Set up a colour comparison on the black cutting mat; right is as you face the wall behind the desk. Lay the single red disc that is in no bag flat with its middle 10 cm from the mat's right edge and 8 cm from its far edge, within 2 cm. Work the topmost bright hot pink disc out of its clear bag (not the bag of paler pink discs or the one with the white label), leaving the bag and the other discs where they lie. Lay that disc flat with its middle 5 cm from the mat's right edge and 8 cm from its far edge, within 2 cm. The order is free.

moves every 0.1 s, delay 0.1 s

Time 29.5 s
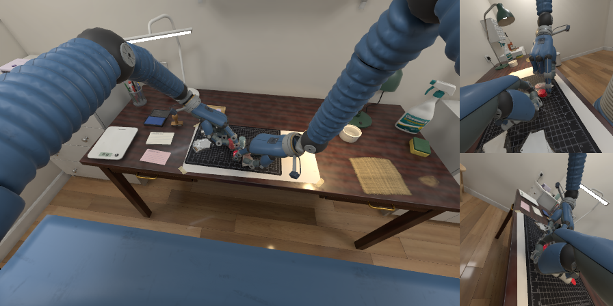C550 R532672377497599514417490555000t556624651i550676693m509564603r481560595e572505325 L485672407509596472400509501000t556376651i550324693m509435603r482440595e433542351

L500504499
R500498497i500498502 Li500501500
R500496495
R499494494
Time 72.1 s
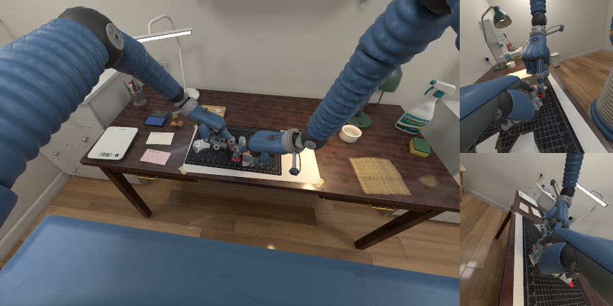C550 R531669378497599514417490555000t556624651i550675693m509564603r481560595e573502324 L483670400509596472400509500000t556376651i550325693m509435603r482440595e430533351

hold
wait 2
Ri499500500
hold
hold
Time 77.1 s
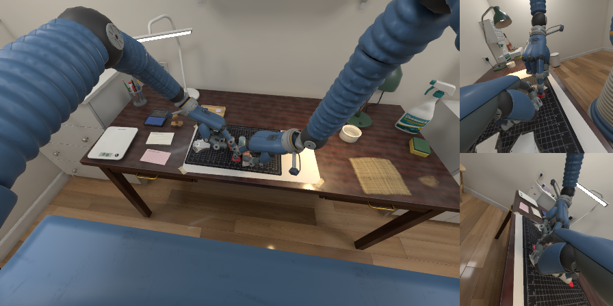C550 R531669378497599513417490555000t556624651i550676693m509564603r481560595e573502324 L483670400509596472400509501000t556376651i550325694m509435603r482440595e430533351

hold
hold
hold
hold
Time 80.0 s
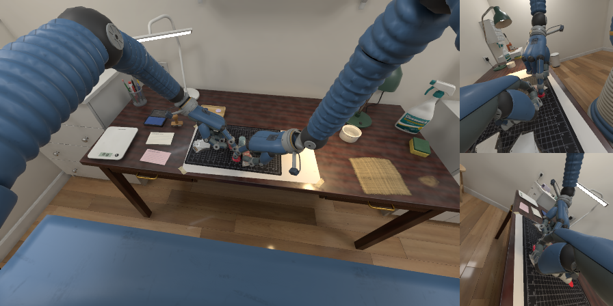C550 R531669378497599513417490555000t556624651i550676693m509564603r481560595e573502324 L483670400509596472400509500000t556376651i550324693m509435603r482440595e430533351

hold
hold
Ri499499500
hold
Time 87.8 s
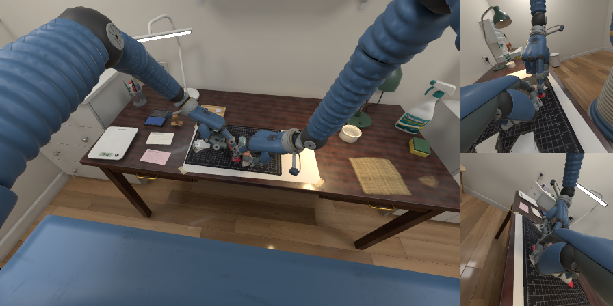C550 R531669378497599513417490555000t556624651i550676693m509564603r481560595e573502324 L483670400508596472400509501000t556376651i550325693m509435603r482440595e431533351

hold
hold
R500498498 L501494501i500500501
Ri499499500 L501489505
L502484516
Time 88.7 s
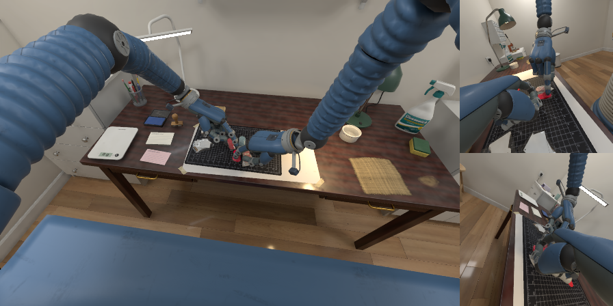C550 R531669378498599513417491555000t556624651i550675693m509564603r481560595e572502324 L483666411508596472400509501000t556376651i550325693m509435603r482440595e433540351

L503499515
hold
hold
hold
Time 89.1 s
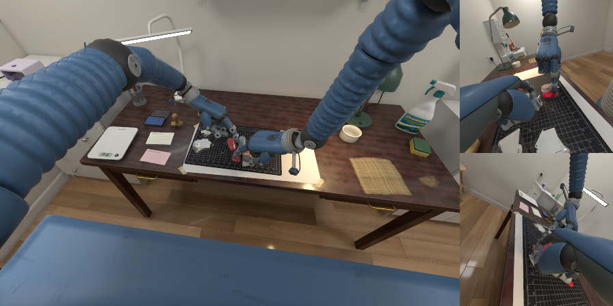C550 R531668377498599513417491555000t556624651i550676693m509564603r481560595e572502324 L484666414508596472400509501000t556376651i550325693m509435603r482440595e435546351

hold
hold
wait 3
R501498499 L501502494
R501498500 L502506491
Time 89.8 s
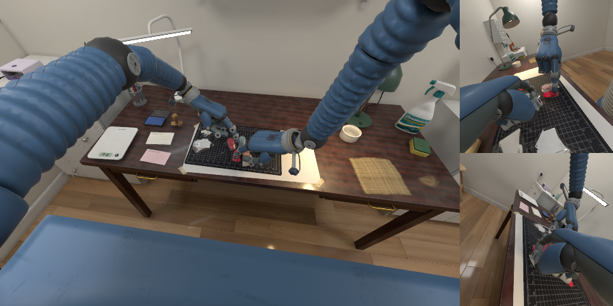C550 R531669378498599513417491555000t556624651i550676693m509564603r481560595e572502324 L484666414508596472400509501000t556376651i550325693m509435603r482440595e435546351

R501497502 L503511488
R501497502 L504512487e499515498
R501497502 L503511489
R501497502 L502509491
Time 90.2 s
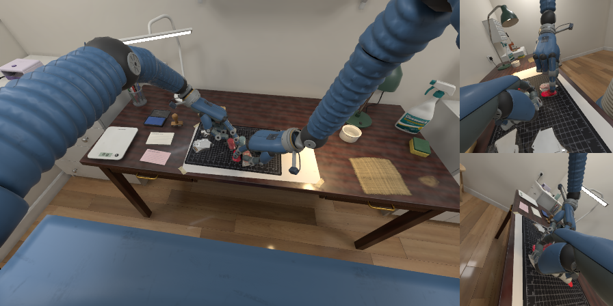C550 R531668379498599513417491555000t556624651i550676693m509564603r481560595e573502324 L485670411508596472400509501000t556376651i550325693m509435603r482440595e434546351

R501497502 L501508494
R500497502 L501506494
R500497501 L501504494
L501501493
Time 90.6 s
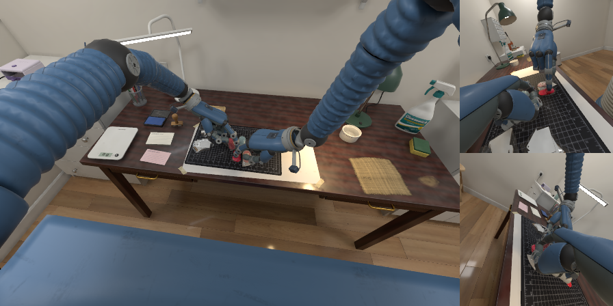C550 R531668380498599513417491555000t556624651i550676693m509564603r481560595e573502324 L485673410508596472400509501000t556376651i550325693m509435603r482440595e434547351

R501497500 L500500493
L500498493
L500498493
R500498500 L500498493
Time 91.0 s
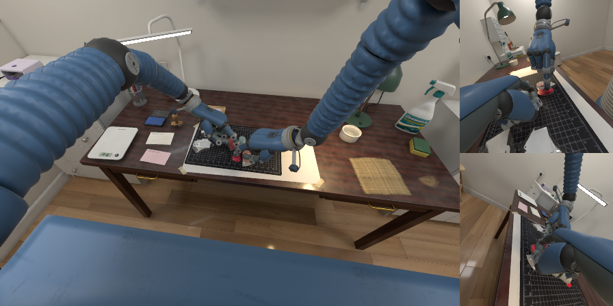C550 R531667380498599513417491555000t556624651i550676693m509564603r481560595e573501324 L485673409508596472400509501000t556376651i550325693m509435603r482440595e434546351

L500498492
R500497500 L499499492
L499498492
L499498492
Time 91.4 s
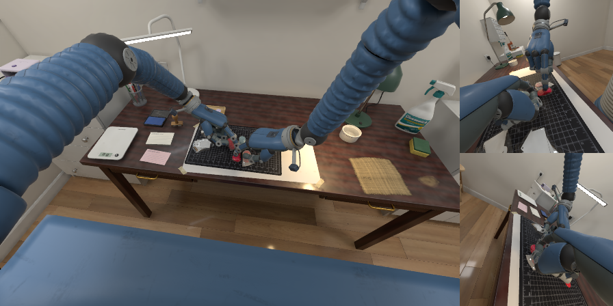C550 R531667381498599513417491555000t556624651i551676693m509564603r481560595e573501324 L484673407508596472400509500000t556376651i550324693m509435603r482440595e433544351

R501498499 L500498492
Ri499500500 L500498492i501500501
hold
hold
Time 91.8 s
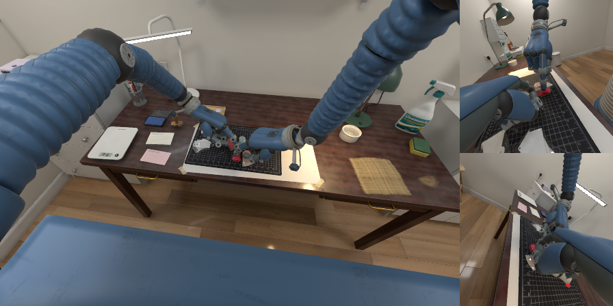C550 R531667381497599513417490555000t556624651i550676693m509564603r481560595e574501324 L484673405509596473400509500000t556376651i550324693m509435603r482440595e433541351

R500499499
hold
Ri500499501
hold
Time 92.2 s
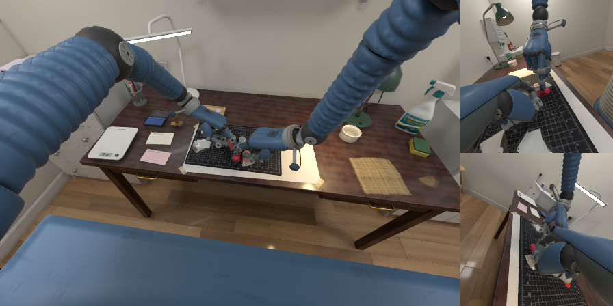C550 R531667381497599513417490555000t556624651i550676693m509564603r481560595e574501324 L484673405509596472400509500000t556376651i550324693m509435603r482440595e433541351

hold
hold
Ri500499500
Li500500499
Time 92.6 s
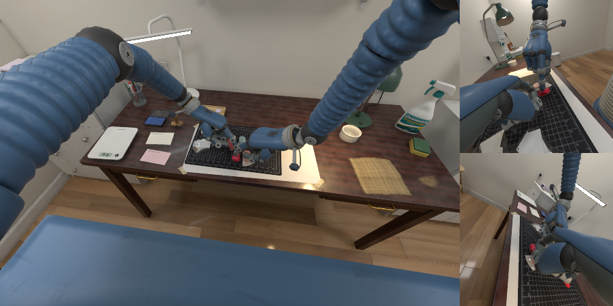C550 R531667381497599513417490555000t556624651i550676694m509564603r481560595e574501324 L484673405509596472400509500000t556376651i550324693m509435603r482440595e433541351

hold
Li500501500
hold
Li500502501
hold
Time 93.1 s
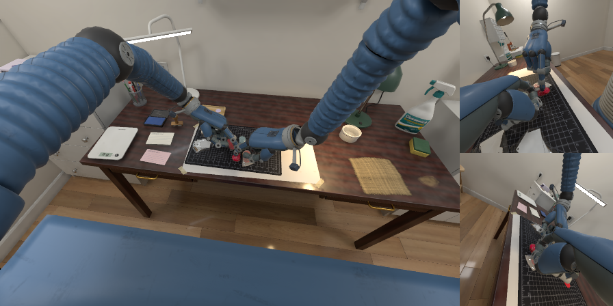C550 R531667381497599513417490555000t556624651i550676693m509564603r481560595e574501324 L484673405509596472400509500000t556376651i550324693m509435603r482440595e433541351

Li500502501
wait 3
Ri499499500
hold
Li500502500
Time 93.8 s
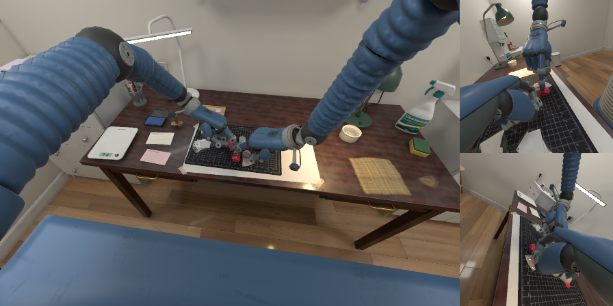C550 R531667381497599513417490555000t556624651i550676693m509564603r481560595e574501324 L484673405509596472400509500000t556376651i550324693m509435603r482440595e433541351

hold
Ri500499500
Li500502501
hold
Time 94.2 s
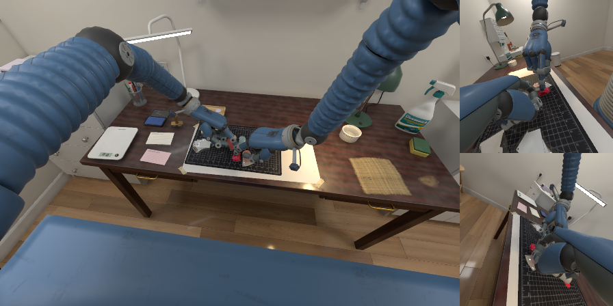C550 R531667381497599513417490555000t556624651i550675693m509564603r481560595e574501324 L484673405509596472400509500000t556376651i550325693m509435603r482440595e433541351

hold
Ri500499501 Li500501501
Li501500500
hold
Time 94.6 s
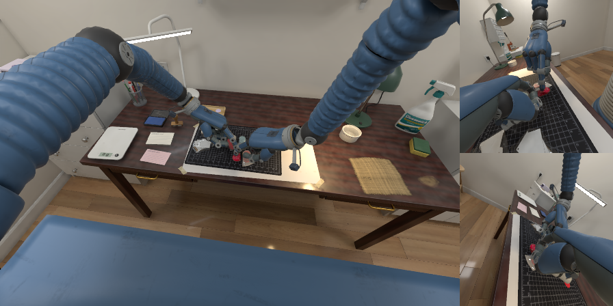C550 R531667381497599513417490555000t556624651i550675693m509564603r481560595e574501324 L484673405509596472400509500000t556376651i550325694m509435603r482440595e433541351

hold
hold
Li500500501
hold
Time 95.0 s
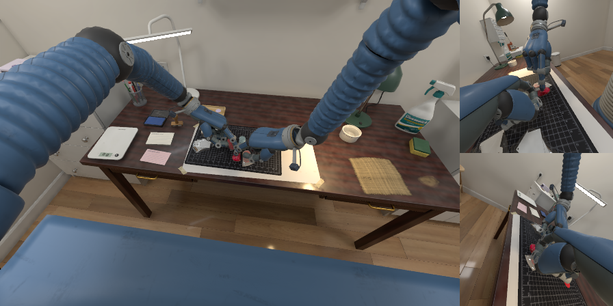C550 R531667381497599513417490555000t556624651i550675693m509564603r481560595e574501324 L484673405509596472400509500000t556376651i551325693m509435603r482440595e433541351

Ri501500500
Li500499499
Li500498499
hold
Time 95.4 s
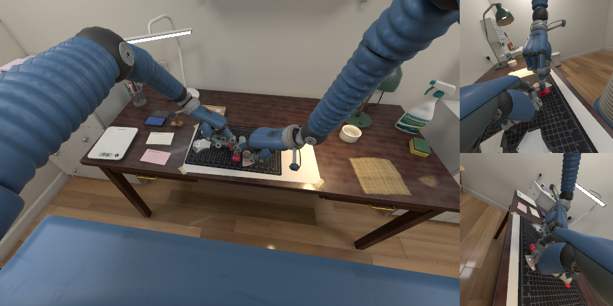C550 R531667381497599513417490555000t556624651i551676693m509564603r481560595e574501324 L484673405509596472400509500000t556376651i550323693m509435603r482440595e433542351

Li499500500
Ri499500500 Li500501500
hold
Li500502500
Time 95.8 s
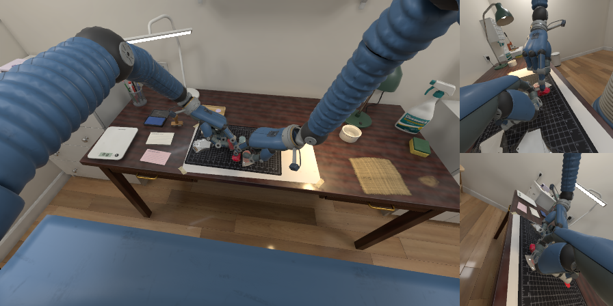C550 R531667381497599513417490555000t556624651i550676693m509564603r481560595e574501324 L484673405509596472400509501000t556376651i550323693m509435603r482440595e433541351

hold
hold
hold
hold
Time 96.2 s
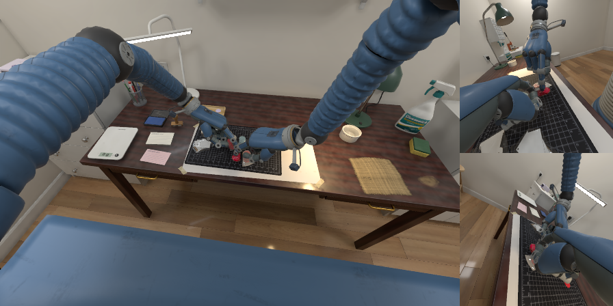C550 R531667381497599513417490555000t556624651i550676693m509564603r481560595e574501324 L484673405508596472400509501000t556376651i550324693m509435603r482440595e433541351

Li500501501
hold
hold
Ri500499501
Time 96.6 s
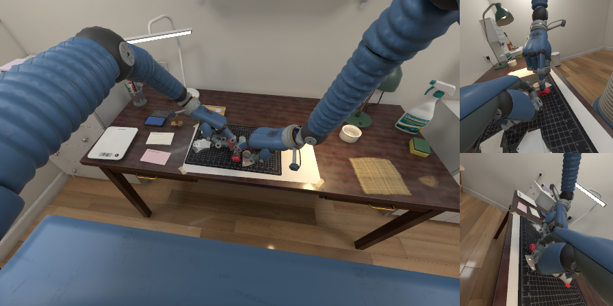C550 R531667381497599513417490555000t556624651i550676693m509564603r481560595e574501324 L484673405509596472400509501000t556376651i550325693m509435603r482440595e433541351

hold
hold
hold
Ri499500500
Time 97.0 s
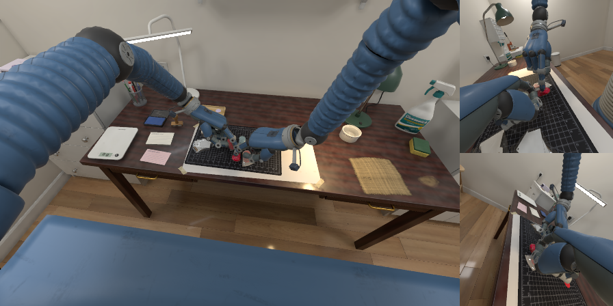C550 R531667381497599513417490555000t556624651i550676694m509564603r481560595e574501324 L484673405509596472400509501000t556376651i550325693m509435603r482440595e433541351

hold
Ri500500499 Li501500500
hold
Ri500499500
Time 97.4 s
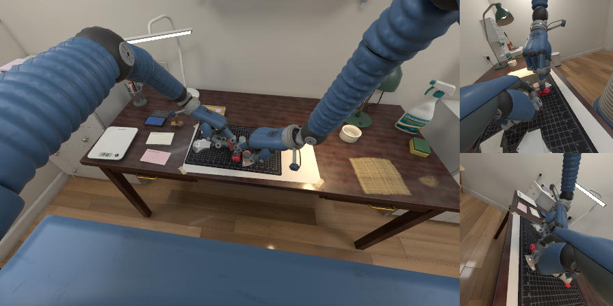C550 R531667381497599513417490555000t556624651i550676693m509564603r481560595e574501324 L484673405509596472400509501000t556376651i551324693m509435603r482440595e433541351

hold
hold
hold
hold
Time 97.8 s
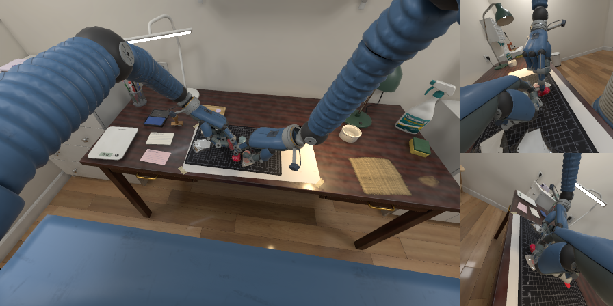C550 R531667381497599513417490555000t556624651i550676693m509564603r481560595e574501324 L484673405509596472400509500000t556376651i551324693m509435603r482440595e433541351

Li500501500
hold
hold
hold
hold
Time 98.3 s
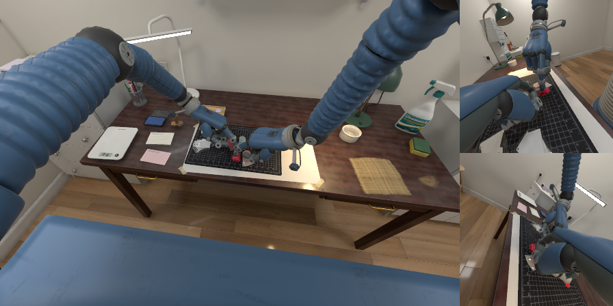C550 R531667381497599513417490555000t556624651i550676693m509564603r481560595e574501324 L484673405509596472400509501000t556376651i550325693m509435603r482440595e433541351

Li499500500
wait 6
Li501500500
hold
Ri500499501
hold
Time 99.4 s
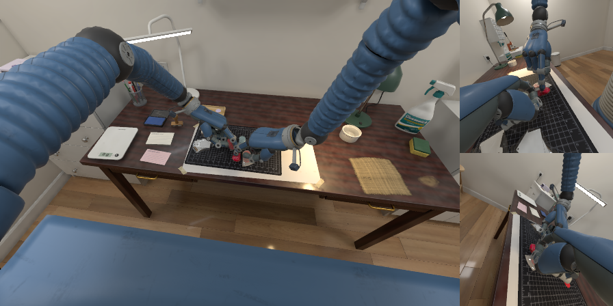C550 R531667381497599513417490555000t556624651i550676693m509564603r481560595e574501324 L484673405508596472400509501000t556376651i550324693m509435603r482440595e433541351

hold
Li500500501
Ri500499500
hold
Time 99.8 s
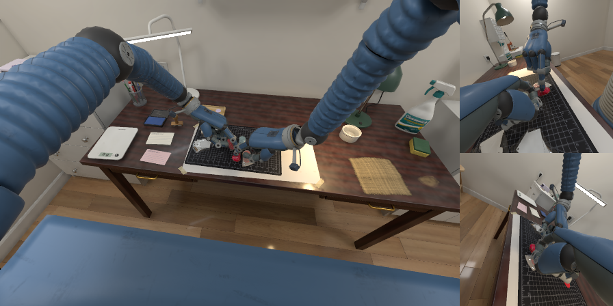C550 R531667381497599513417490555000t556624651i550675694m509564603r481560595e574501324 L484673405508596472400509501000t556376651i550324693m509435603r482440595e433541351

Li500499500
Li500499499
Li500498499
Li500499499
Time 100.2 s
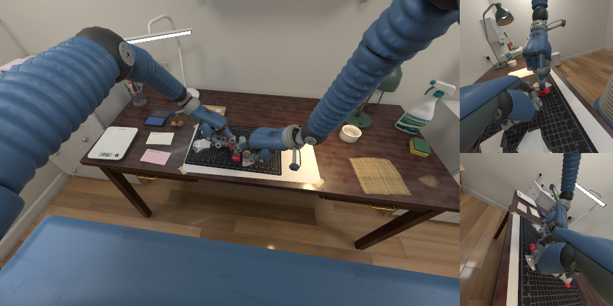C550 R531667381497599513417490555000t556624651i550675693m509564603r481560595e574501324 L484673405509596472400509501000t556376651i550322693m509435603r482440595e433541351

Li500501500
Li500502500
Li500503501
hold
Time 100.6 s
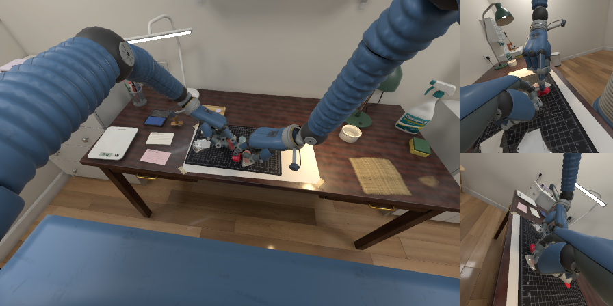C550 R531667381497599513417490555000t556624651i550675693m509564603r481560595e574501324 L484673405508596472400509501000t556376651i550323693m509435603r482440595e433541351

Li500502501
Ri500500499
hold
hold
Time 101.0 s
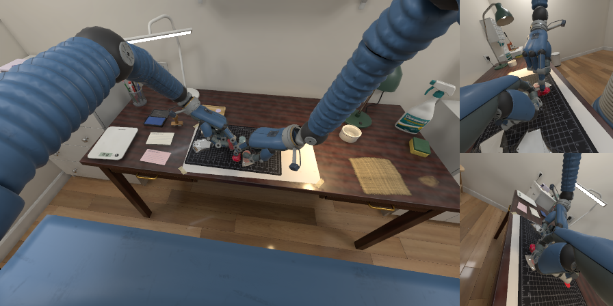C550 R531667381497599513417490555000t556624651i550675693m509564603r481560595e574501324 L484673405509596472400509501000t556376651i550324693m509435603r482440595e433541351

hold
Ri500500501
R500498500
R501498502
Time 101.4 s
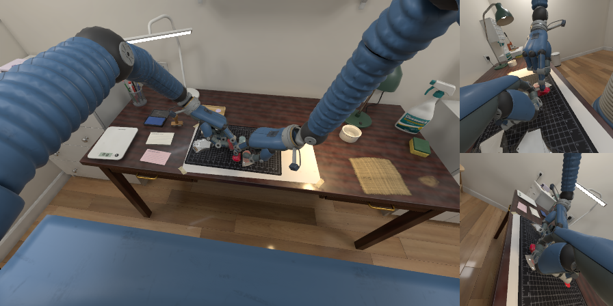C550 R531667381497599513417490555000t556624651i550676693m509564603r481560595e574501324 L484673405509596472400509501000t556376651i550325693m509435603r482440595e433541351

R501498505
R501499506 Li500501500
R501500507
R501502506i499499500
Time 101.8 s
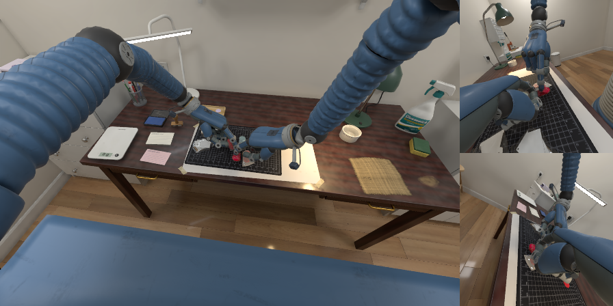C550 R531667383497599513417490555000t556624651i551676693m509564603r481560595e575502324 L484673405509596472400509501000t556376651i550325693m509435603r482440595e433541351

R500502504
R500501500
R500500497
R500500495
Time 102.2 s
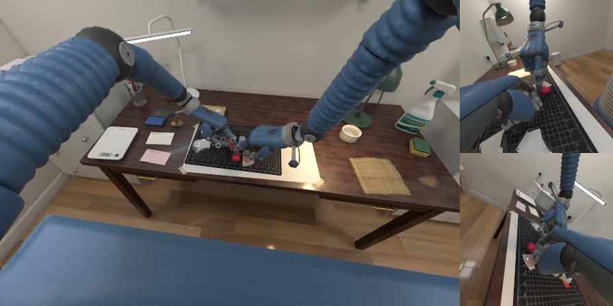C550 R531668384497599513417490555000t556624651i550675693m509564603r481560595e575503324 L484673405508596472400509501000t556376651i550325693m509435603r482440595e433541351

R500499494
R500499493
R500499494 Li500499500
R500499495i501500501
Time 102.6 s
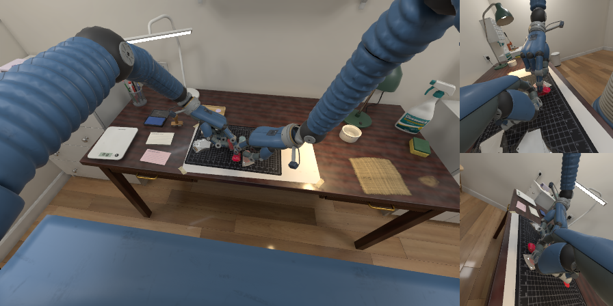C550 R531668383497599513417490555000t556624651i549675693m509564603r481560595e574502324 L484673405508596472400509501000t556376651i550325693m509435603r482440595e433541351

hold
hold
Ri501500500
Ri500501499
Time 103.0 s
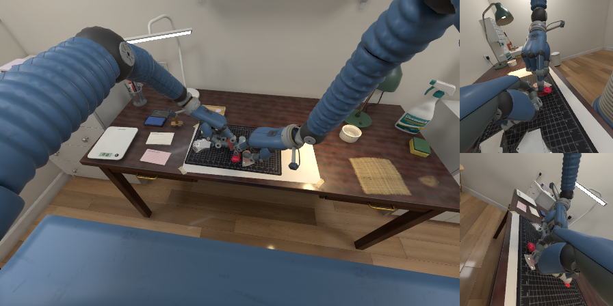C550 R531668382497599513417490555000t556624651i550676694m509564603r481560595e574502324 L484673405508596472400509501000t556376651i550324693m509435603r482440595e433541351

hold
Ri500499500
hold
hold
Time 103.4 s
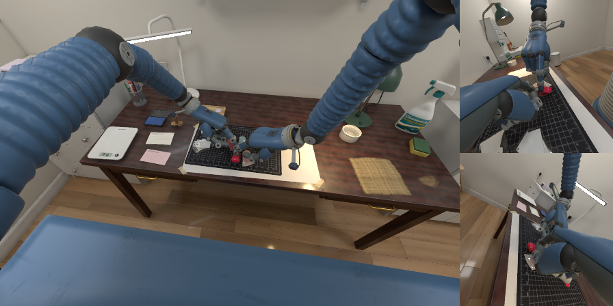C550 R531668382498599513417491555000t556624651i550676693m509564603r481560595e574502324 L484673405508596472400509501000t556376651i550324693m509435603r482440595e433541351

hold
R500495497i500499500
R499492494 L500499497
R498490487
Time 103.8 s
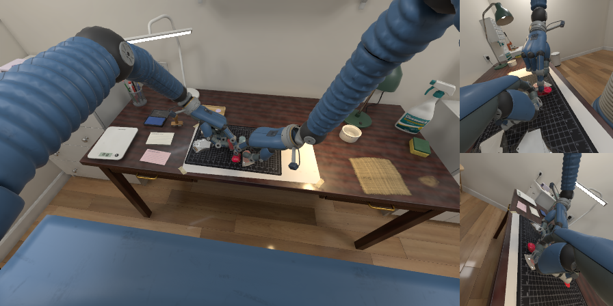C550 R531667382498599513417491555000t556624651i550676693m509564603r481560595e574502324 L484673405508596472400509501000t556376651i550324693m509435603r482440595e433541351

R497491480
R496495474
R496500472
R497504477
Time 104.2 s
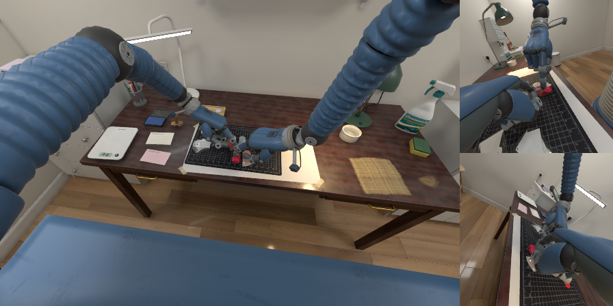C550 R531665377498599514417490555000t556624651i550675693m509564603r481560595e571499323 L484673404508596472400509501000t556376651i550324693m509435603r482440595e433541351

R498507483
R499508489
R500507494
R500506496
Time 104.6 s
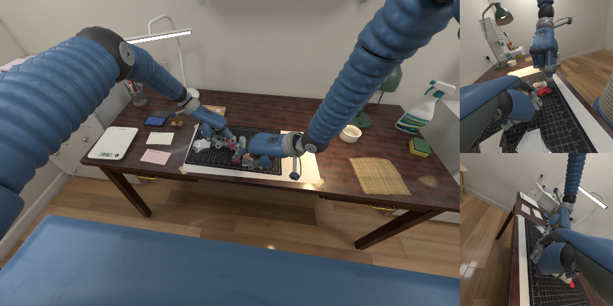C550 R530667372498599514417490555000t556624651i550675693m509564603r481560595e570500323 L484674405508596472400509501000t556376651i550324693m509435603r482440595e433541351

R500505497
R500504497
Li500501500
hold
